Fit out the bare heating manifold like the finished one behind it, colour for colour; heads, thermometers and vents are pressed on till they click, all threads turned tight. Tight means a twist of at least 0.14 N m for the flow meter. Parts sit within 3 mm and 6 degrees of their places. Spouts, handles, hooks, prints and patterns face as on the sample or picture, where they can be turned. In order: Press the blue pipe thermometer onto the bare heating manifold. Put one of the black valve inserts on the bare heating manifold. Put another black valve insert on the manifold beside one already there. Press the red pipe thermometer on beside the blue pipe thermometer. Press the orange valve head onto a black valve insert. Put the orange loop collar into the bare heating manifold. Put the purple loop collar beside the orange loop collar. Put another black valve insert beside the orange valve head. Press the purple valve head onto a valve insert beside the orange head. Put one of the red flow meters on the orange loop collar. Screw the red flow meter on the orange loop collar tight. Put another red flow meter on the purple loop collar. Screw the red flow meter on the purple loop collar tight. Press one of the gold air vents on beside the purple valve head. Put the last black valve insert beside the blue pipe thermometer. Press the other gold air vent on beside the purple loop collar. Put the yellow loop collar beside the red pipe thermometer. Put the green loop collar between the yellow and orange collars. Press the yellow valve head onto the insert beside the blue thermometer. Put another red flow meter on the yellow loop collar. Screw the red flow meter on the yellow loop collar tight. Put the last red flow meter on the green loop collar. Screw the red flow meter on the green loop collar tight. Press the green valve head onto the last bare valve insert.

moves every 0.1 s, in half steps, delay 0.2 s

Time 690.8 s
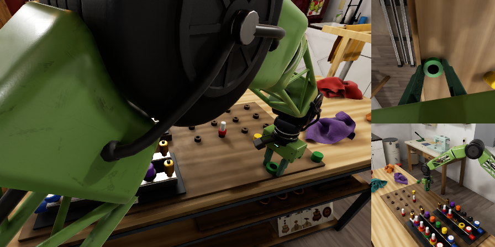C536 R570627356501600500450500587041e496506288

R476460499
R452442498
R423442497
R405458495
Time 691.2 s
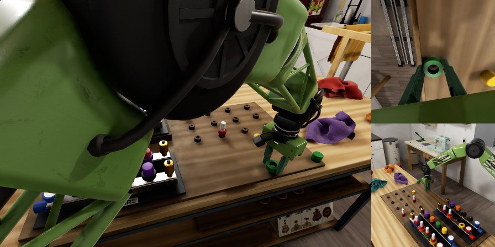C536 R568623356501600500450500587041e494503287

R395468495
R392472494
R393476496
R393478496
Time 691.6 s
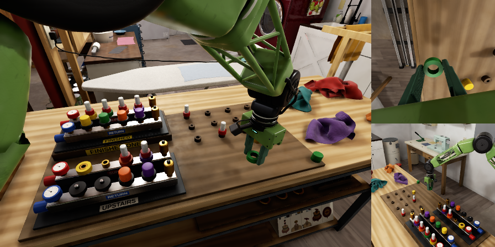C536 R549612355501600500450501587041e480489283

R393476496
R392476494
R392476494499500503500
R393476496
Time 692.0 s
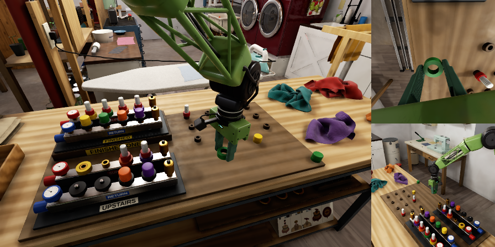C536 R525607354501600500450501587041e465478280

R393476496
R393476496
R393476496
R393478496
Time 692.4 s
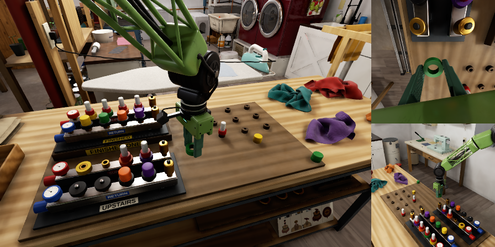C536 R502602353501600500450500587041e451469277

R392478494
R393476496
R393478496
R392482494
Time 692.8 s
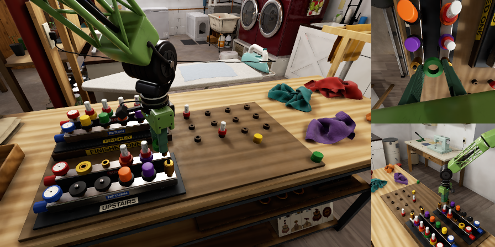C536 R478597352500600500450500587041e436462272

R392492494
R395506495
R410536497
R430558498
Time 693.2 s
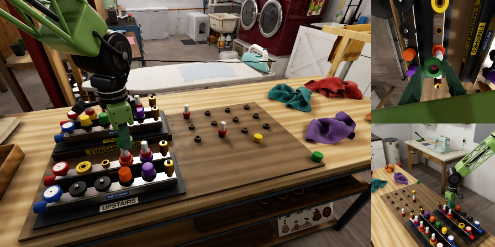C536 R455594351501600500450500587041e423457268

R461564499
R485552500
R500532500
R502516499
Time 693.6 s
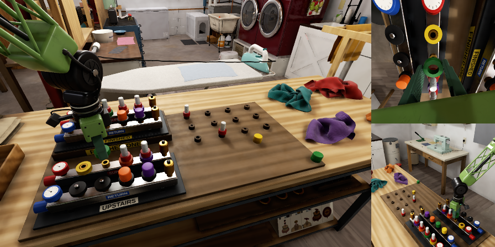C536 R439604350500600500450501587041e417458273

hold
R500502500
hold
hold
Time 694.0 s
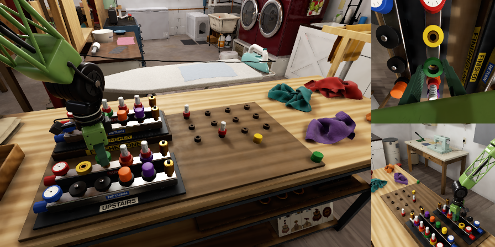C536 R439609350500600500450500587041e418460276

hold
hold
hold
R501500502
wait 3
R502506499
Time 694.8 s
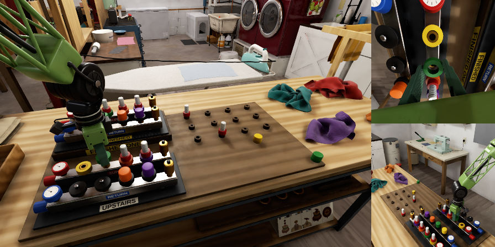C536 R439609350500600500450500587041e418460276

R502512499501500502500
R500514500
R499514498
R499520498
R500522500
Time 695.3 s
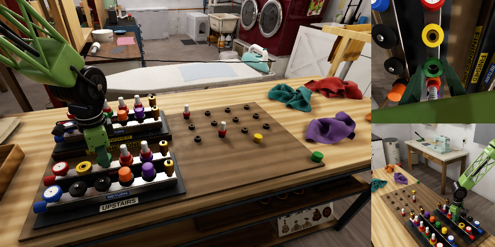C536 R440611350499600500450500587041e419461277

R501516502
R500508500500500500510
hold
hold
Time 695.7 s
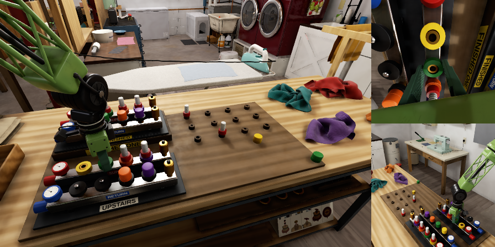C536 R440615350499600500450500587041e420462280

hold
hold
hold
R500484500
R503464501500500500493
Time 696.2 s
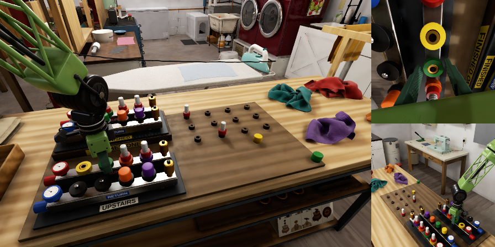C536 R440615350499600500450500587051e420462280

R517436504
R538422513
R565434521
R589460529
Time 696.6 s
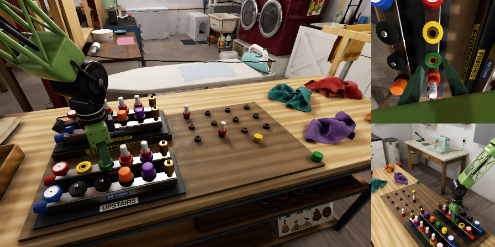C536 R444603351499600500450499587044e420458273

R604484533
R606496533
R604504533
R607510534499498498500
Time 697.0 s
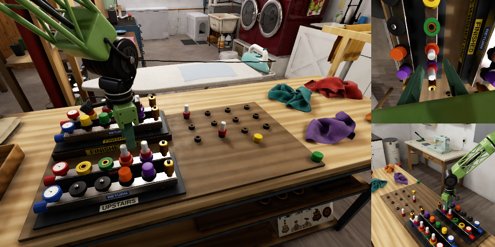C536 R461597357499600500450499587044e427460274

R607512534
R605512535
R604510533
R606512533
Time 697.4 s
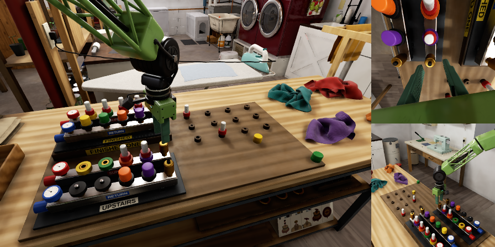C536 R487599365499600499449500586044e443470283

R606512533
R604512533
R604510533
R607512534
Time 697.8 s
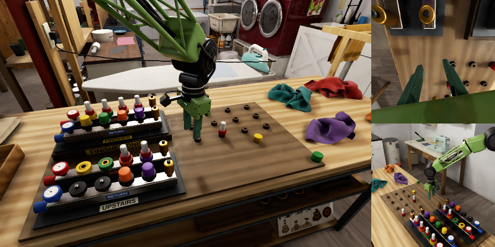C536 R507601372499600499449500586044e453477288

R607512534
R605512535
R604510533
R604512533
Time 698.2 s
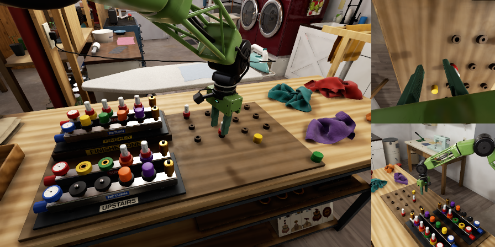C536 R530604379499600499449500586044e467490294

R606514533
R604518533
R594530531
R582542527
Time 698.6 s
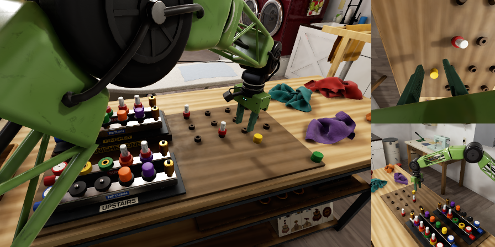C536 R553606386499600499449500586044e482506301

R550544516
R520540507501500497500
R503524501
R500516500
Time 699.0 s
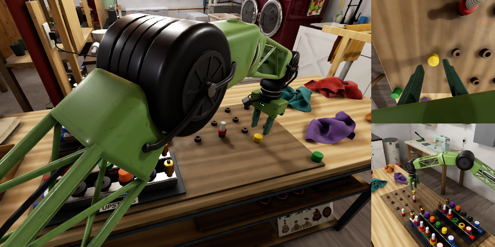C536 R567615391499600499449500586044e494524307

R500508500
hold
hold
R500518500
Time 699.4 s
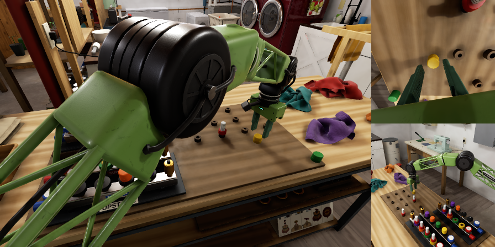C536 R568618391500600500449500586044e494525307

R500536500
R500542500501500502500
R500528500
R500518500
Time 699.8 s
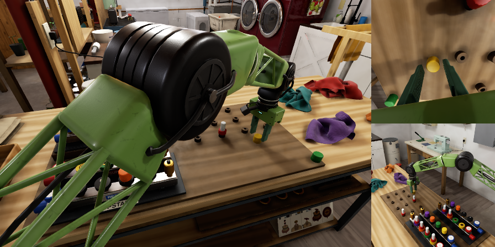C536 R567623391500600500449500586044e494526308

R500512500
R500506500
hold
R500500500500500500476
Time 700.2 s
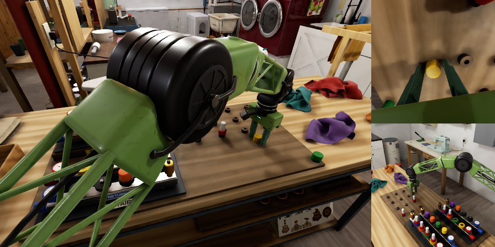C536 R568626391499600500449500586044e495528308

hold
R500500500
hold
hold
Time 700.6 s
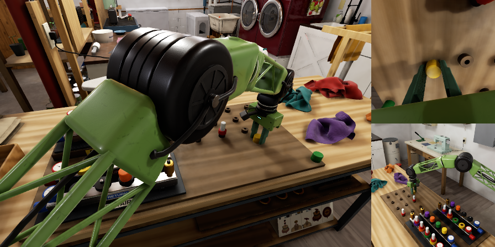C536 R568626391499600500449500586030e495528308

hold
R500498500
R500492500
R497480499
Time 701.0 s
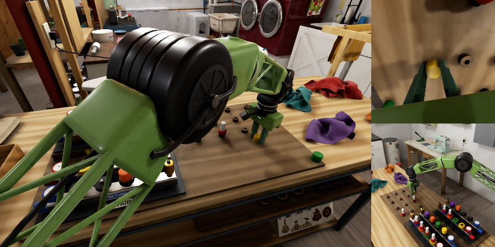C536 R567627391499600500449500586029e495528308

R482456492
R463434483
R435432468
R414450459500500500500
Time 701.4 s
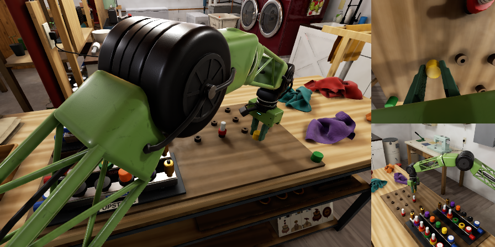C536 R565620390499600500449500586029e494525307

R401466454
R399476453
R399482453
R399482453
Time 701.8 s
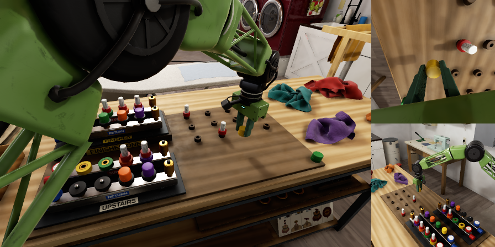C536 R544610380500600501449500586029e478499297

R397482453
R398484451
R398484451
R399482453
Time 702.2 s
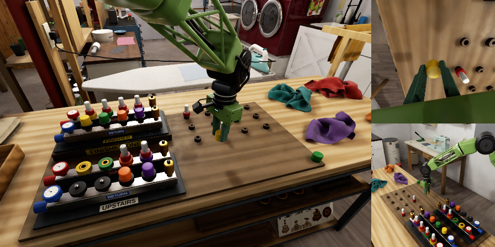C536 R524607371500600501449500586029e467487291

R399482453
R397484453
R397484453
R397484453
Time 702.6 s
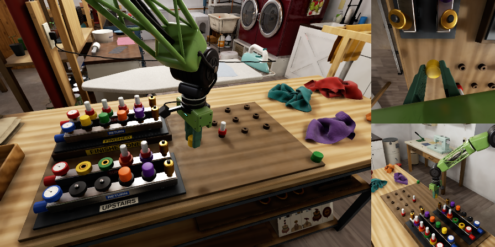C536 R499603359500600501449500586029e450471280

R398482451
R399484453
R399484453
R399484453
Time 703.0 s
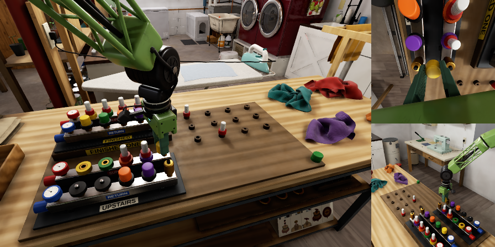C536 R480600350500600501449500586029e439463273

R398482451
R399484453
R399486453
R399488453
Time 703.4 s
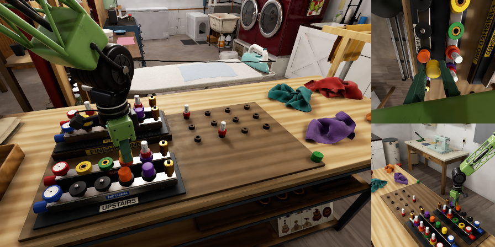C536 R458596339500600501449500586029e426455263

R400500454
R409518457
R442536474
R474544489
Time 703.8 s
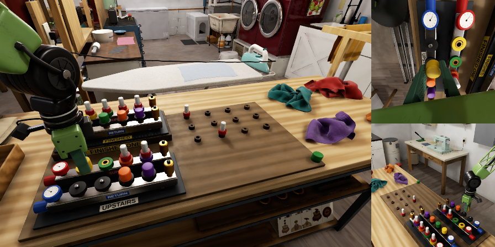C536 R434596328500600500449500586029e412448252

R493534499
R499516498
R502504499
R501504502
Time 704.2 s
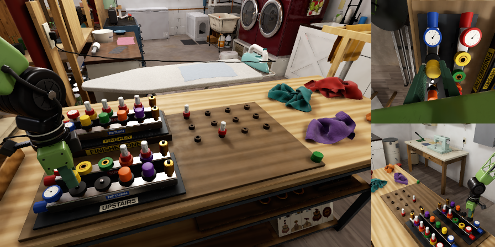C536 R430603326499600500449500586029e412450256

hold
hold
hold
R500504500499500498500
R500510500
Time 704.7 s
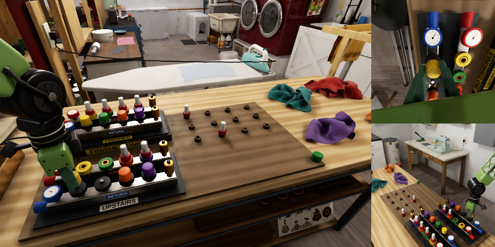C536 R431604326499600500449500586029e412450256

R500514500
R500514500
R499516498
R500520500
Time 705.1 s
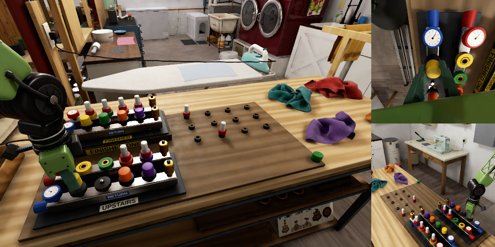C536 R431606326500600500449500586029e412450258

R500524500
R498520501
R498520501
hold
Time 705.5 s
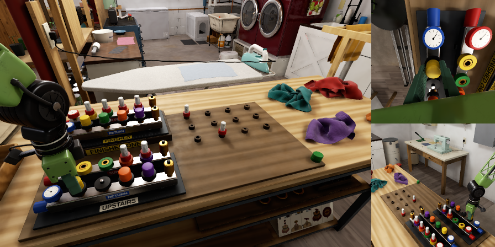C536 R431608326500600500449500586029e413452261

hold
R498514501
R501508502
R501504502
R501504502500500500511
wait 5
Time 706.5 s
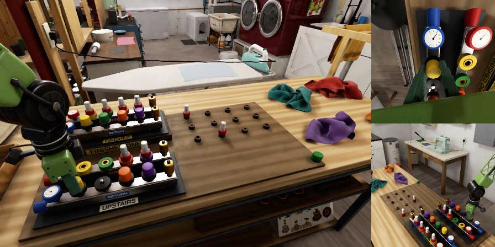C536 R431608326500600500449500586029e413452260

hold
hold
R499494498
R500472500
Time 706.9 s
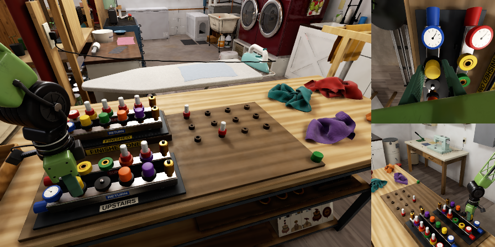C536 R431609326500600500449500586040e413452261

R505446502500496500503
R527438519502480499500
R555446540500464500500
R578466555500450500500
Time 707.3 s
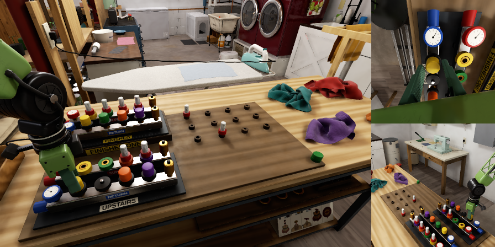C536 R431603326500600500448500586041e412450256

R588486562500444500500
R591500565500442500500
R592506566500440500500
R593504564500440500500
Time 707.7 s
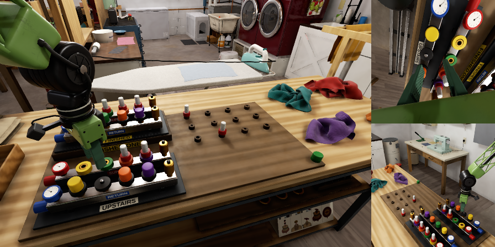C536 R449595338500600500419500559043e421453261

R591504565502440499500
R590504563502440499500
R590504563502440499500
R593506564501442497500
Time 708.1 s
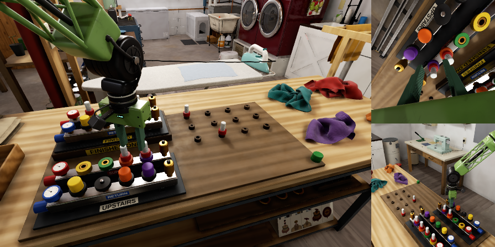C536 R466595351500600500403500523043e429459269

R591506565499442498500
R591504565500440500500
R591504565502440499500
R590504563502440499500
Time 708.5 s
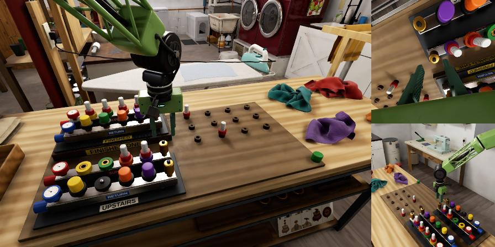C536 R488596366500600500403500474043e444470283

R588506563502440499500
R591506565502442499500
R591504565502442499500
R591508565499440498500
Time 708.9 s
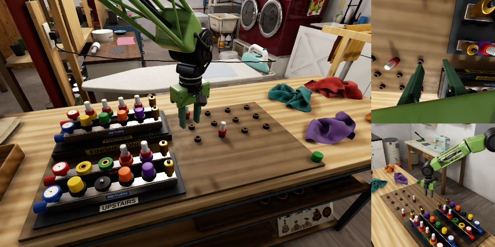C536 R505597378499600500421500439043e453479291

R590514563501442497500
R582526559502448499500
R572538549502456499500
R544544530502474499500
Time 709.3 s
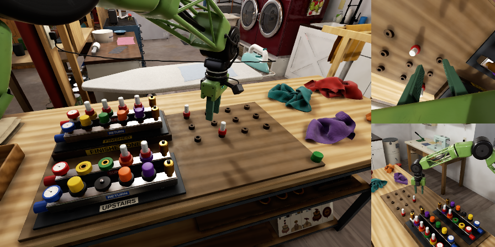C536 R525598392500600500455500411043e466495302

R515540511500490500500
R501524502
R499518503
hold
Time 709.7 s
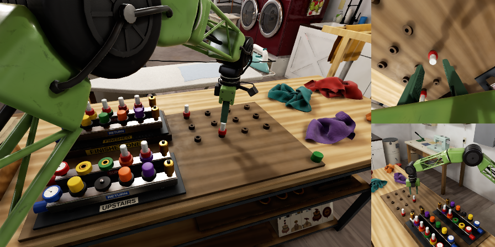C536 R535606399499600500475500403043e474507308

hold
R500500500
hold
R500504500
R499520498
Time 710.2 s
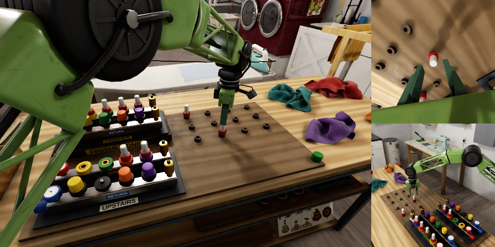C536 R535609399499600500475500403043e474508309

R501538497501500497500
R502548499
R500548500
R500542500
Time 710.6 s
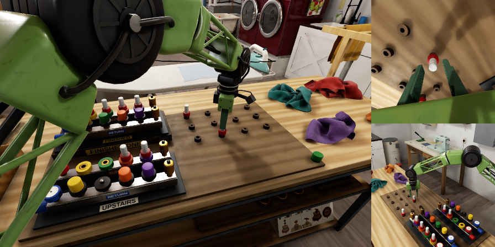C536 R535614399500600500475500403043e474509310

R500530500
R500518500
R500512500
R500506500
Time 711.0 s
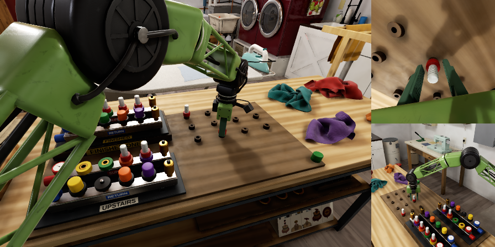C536 R535622399501600500475500403043e475512311

hold
R500500500500500500476
hold
hold
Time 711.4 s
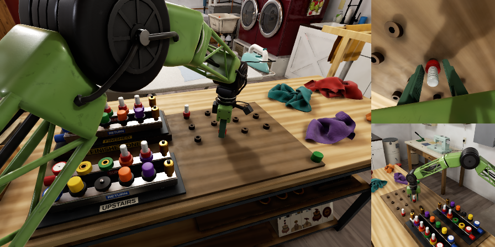C536 R535623399501600500475501403043e476513312

hold
hold
hold
R500496500
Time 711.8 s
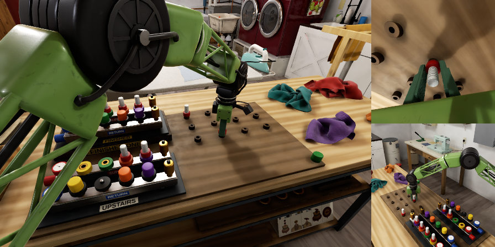C536 R535623399501600500475500403029e476513312

R500480500
R495460498
R473442487500490500500
R446436474500480500500
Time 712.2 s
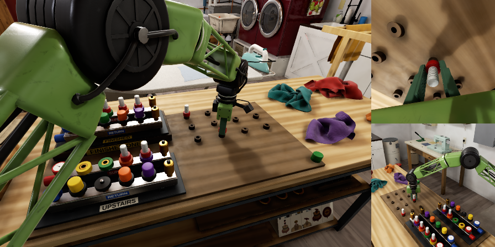C536 R535621399501600500475501403029e475512311

R422442462500474500500
R409460457499470503500
R402474456499466503500
R401478452499466503500
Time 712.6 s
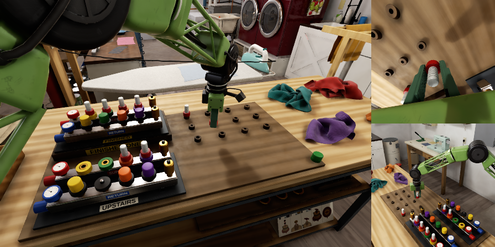C536 R522609393501600501490501400029e467499305

R401478452498468501500
R401478454498468501500
R401478454499468503500
R401478452499468503500
